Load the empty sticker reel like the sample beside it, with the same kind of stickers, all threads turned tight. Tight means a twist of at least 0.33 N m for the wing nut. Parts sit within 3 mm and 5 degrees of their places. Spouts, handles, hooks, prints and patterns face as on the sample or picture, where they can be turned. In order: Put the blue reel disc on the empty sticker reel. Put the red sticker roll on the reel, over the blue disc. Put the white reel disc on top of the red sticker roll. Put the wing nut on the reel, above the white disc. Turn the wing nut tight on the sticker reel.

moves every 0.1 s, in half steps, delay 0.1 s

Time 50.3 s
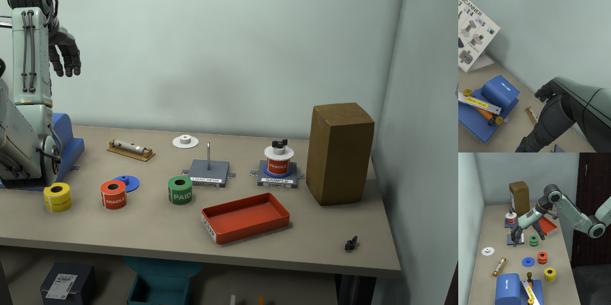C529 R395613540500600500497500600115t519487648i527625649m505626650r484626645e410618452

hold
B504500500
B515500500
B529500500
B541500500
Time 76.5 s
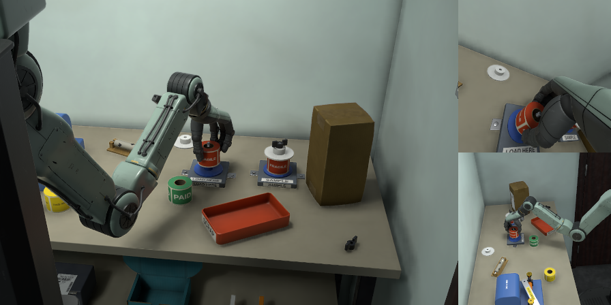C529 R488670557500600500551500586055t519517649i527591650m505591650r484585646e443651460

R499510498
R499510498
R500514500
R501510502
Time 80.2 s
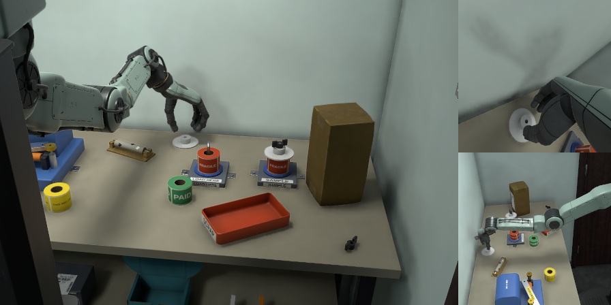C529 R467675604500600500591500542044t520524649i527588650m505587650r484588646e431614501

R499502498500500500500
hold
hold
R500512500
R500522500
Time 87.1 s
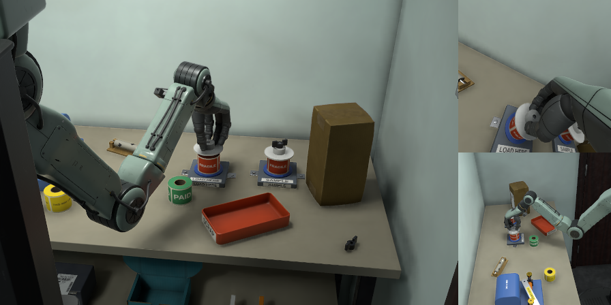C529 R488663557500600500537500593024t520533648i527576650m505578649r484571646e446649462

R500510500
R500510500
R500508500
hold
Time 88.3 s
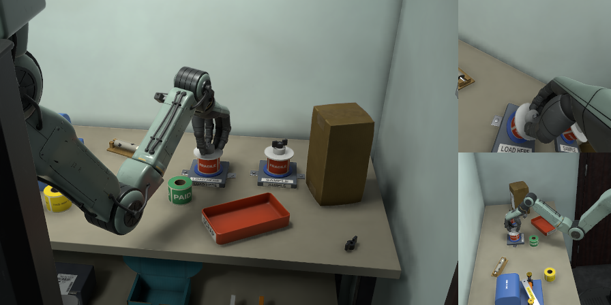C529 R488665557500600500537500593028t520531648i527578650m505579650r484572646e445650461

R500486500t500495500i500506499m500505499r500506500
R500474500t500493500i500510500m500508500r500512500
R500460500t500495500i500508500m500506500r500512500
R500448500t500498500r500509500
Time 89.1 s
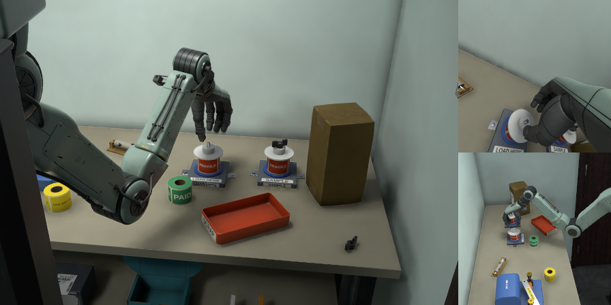C529 R488653557500600500537500593044t520524648i527588650m505587649r484588646e448646466

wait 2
Ri500501500
Rt499492502i498511502m500490496r500493497
Rt499478502i495523502m501475476r500477484
Rt500470500i493531498m502468454r502464461
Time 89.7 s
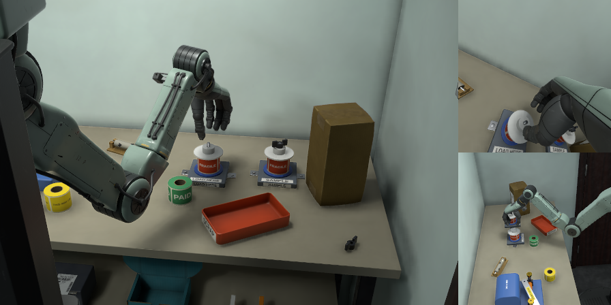C529 R488653557500600500537500593049t519519650i526596652m506580646r484583643e448646466

Rt501473497i495524496m502479450r503470446
Rr502487456
Rt500493498m501498490
Ri499501500m500500497r500501492
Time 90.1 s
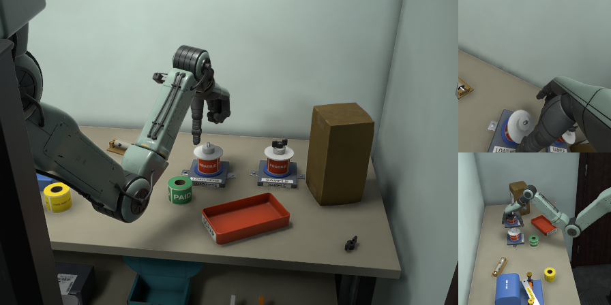C529 R488653557500600500537500593080t520489648i520625649m508552592r487548584e448646466

hold
R506500495500504500500t500508501i500497501m500501498
R517502485500510500500t500512501i500495501
R532504470500516500500t500513501i500492501
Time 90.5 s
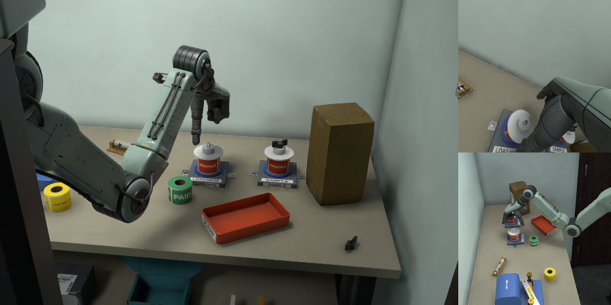C529 R489653556500600500539500592075t520492648i520622649m508552590r487549580e448646465

R550504457500524500500t500511500i500491500
R561504447500530500500t500511500i500495499
R565506443500532500500t500511500i500497498
R567506442500532500500t500511500i500496499
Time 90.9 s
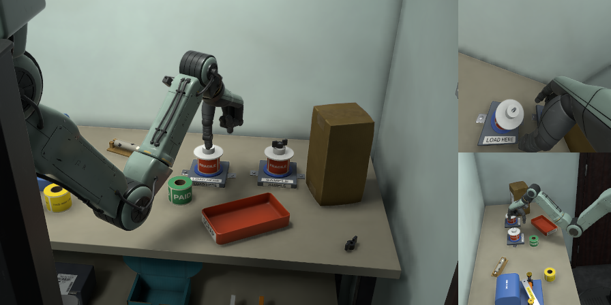C529 R500654546500600500556500583054t520508649i520609651m508553590r487549580e451649460

R567506442499534498500t500511500i500493500
R567506442499534498500t500510500i500491500
R567508442500534500500t500509500i500490500
R567506442500534500500t500508500i500489500
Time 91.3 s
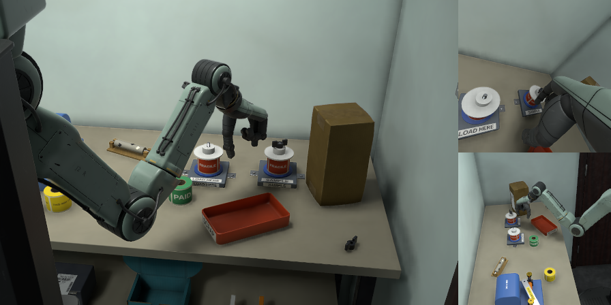C529 R515655533500600501575500566036t520521649i520601650m508553590r487549580e454650455

R567506442497534499500t500507500i500489500
R567506442497532499500t500501500i500489500
R567506442499532498500t500502500i500495500
R567506442499534498500t500502500i500495500
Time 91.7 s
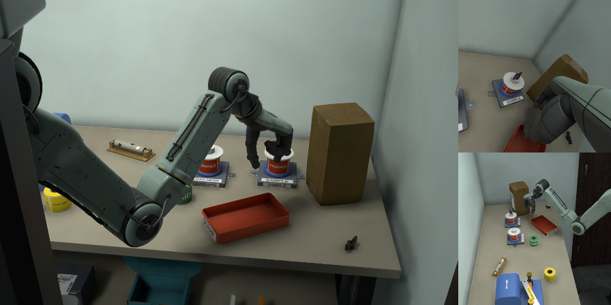C529 R530657520499600500590500544023t519527649i520587650m508553590r487549580e458650452

R566506440499534498500i500496499r500500499
R567506442499534498500t501507498i501491498m500500497r500500497
R567506442500534500500t500501500i500499500m499500500r500499500
R567506442500534500500t500504499i500496499m500500499r500500499
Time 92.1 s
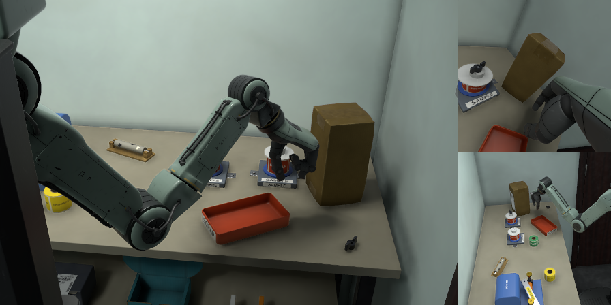C529 R545658506500600500598500519015t520532648i521580649m508553588r487549578e463648449

R569506441499534498500t499497501i499502501m500500502r500500501
R567506442499534498500
R567506442499534498500r500500501
R567510442499532498500t500499500
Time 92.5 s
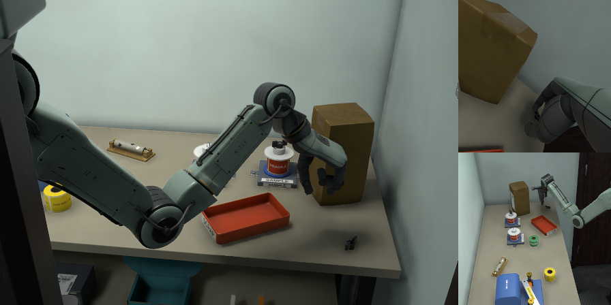C529 R561660493500600501600500493018t519530649i520582650m508552589r487548579e470645448

R565520443499532498500
R554536451499528498500
R537556466499520498500
R522560482499510498500
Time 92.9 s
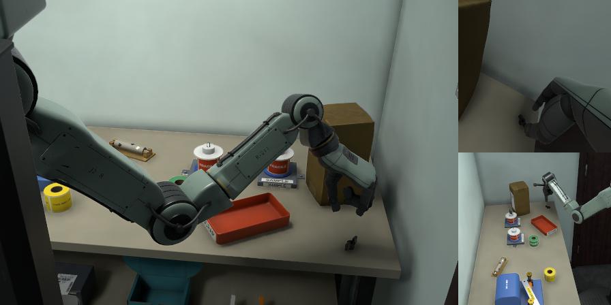C529 R574666481500600500596500471018t519530649i520583650m508552590r487548579e475642446

R508550494499504498500
R500530500
R496512502500500500500
hold
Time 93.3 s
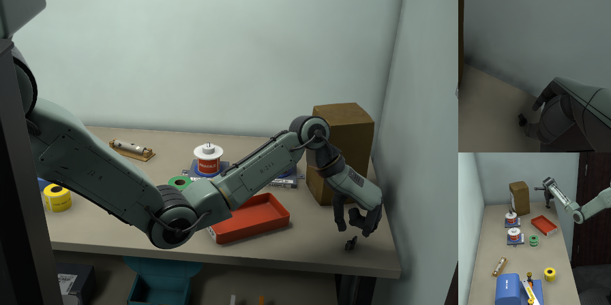C529 R576675480500600500595500467018t519530649i520583650m508552590r487548579e474644445

hold
hold
R500500500
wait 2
R500512500
R499526503
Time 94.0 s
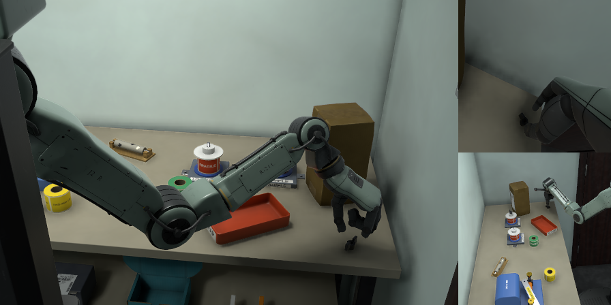C529 R576676480500600500595500468018t519530649i520583650m508552590r487548579e474644445

R498534501
R498534501t500502500i500498500
R500528500t500503500i500497500
R501518502t501508498i501492498m500500498r500500498
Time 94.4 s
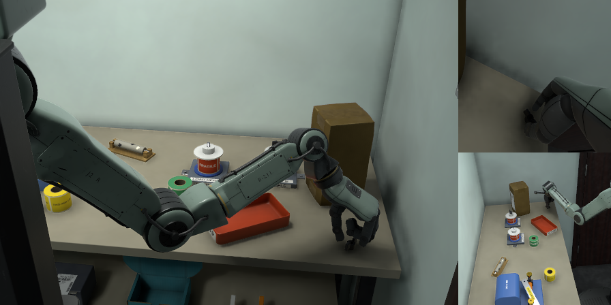C529 R576683480500600500595500468016t519531649i520581650m508552590r487548579e473645444

R500508500t500501500i500498500m500501500r500500501
R500502500i500501500m500500501r500500501
Rm500500501
Rt500501500i500498500
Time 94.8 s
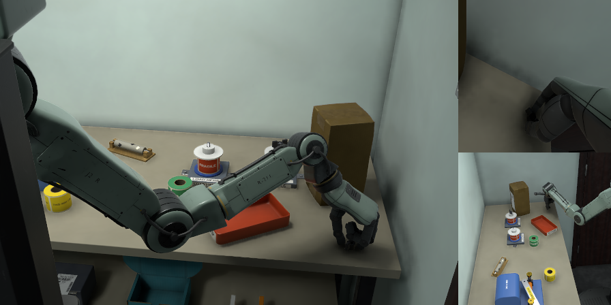C529 R576685480500600500595500468014t520533649i521579650m508552590r487548580e472645444

Rt500505500i500496500
hold
Rt500504500i501496500
Rt500504500i501496500
Ri501496500
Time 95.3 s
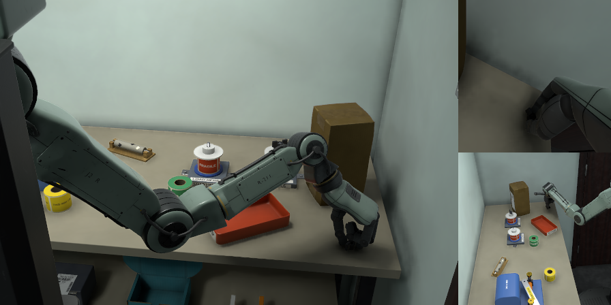C529 R576685480500600500595500468006t520538648i521575650m508552590r487548580e472645444

Rt500499500i499500500
Rt500504498i500495498m500500499r500500499
Rt501511497i501490497m500499496r500500496
Rt501515496i502486496
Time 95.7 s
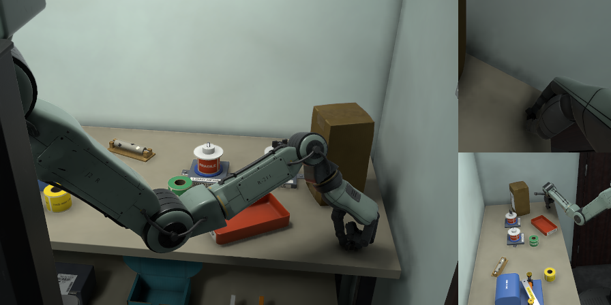C529 R576684480500600500595500468004t520539648i521572650m508552589r487548579e472645444

Ri502487496m500500496r500500496
Ri502486496m500500496r500500497
Rt502514496m500500496r500500497
Rm500500496r500501497
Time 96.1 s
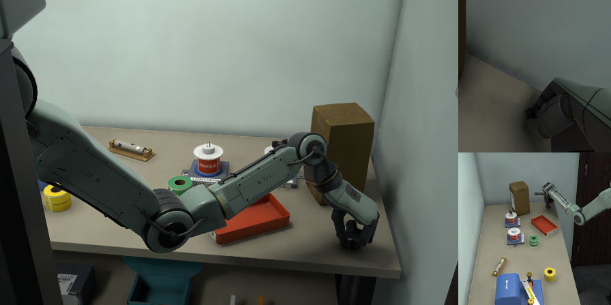C529 R576685480500600500595500468002t519540648i521572650m508552583r487548574e472645444

Rm500500496r500501497
R498490501500498500500
R498472501500492500500m500500497r500501497
R496448504500484500500
